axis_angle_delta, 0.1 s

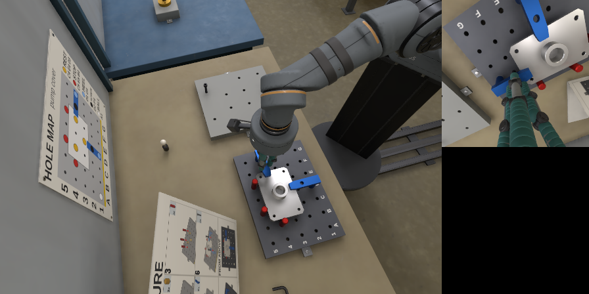R 630 -175 943, 0 0 -100, 38 93 0, 15. Base. Camera 923 -52 1606, -34 -33 -88, -64 77 -4

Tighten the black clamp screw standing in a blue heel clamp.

position: 0.0 0.0 0.0; rotation: -0.51 0.77 -0.39 0.1; gripper: 2.5
base: 0.0 0.0 0.0
